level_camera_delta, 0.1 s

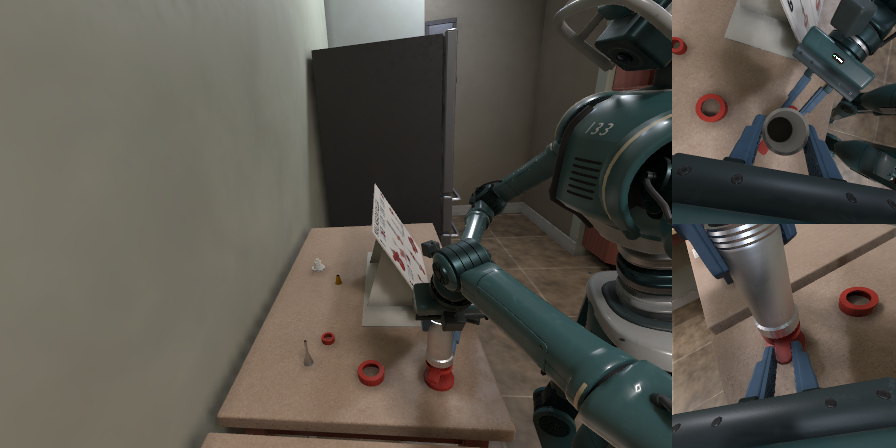R 178 508 540, -44 52 -74, -86 0 51, 19. L 156 414 501, 2 87 49, 100 1 -6, 45. Base. Camera 555, -4 36 93, 100 10 0

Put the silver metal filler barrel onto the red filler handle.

R500500500500500500481 L500501499500500500490 B500500500
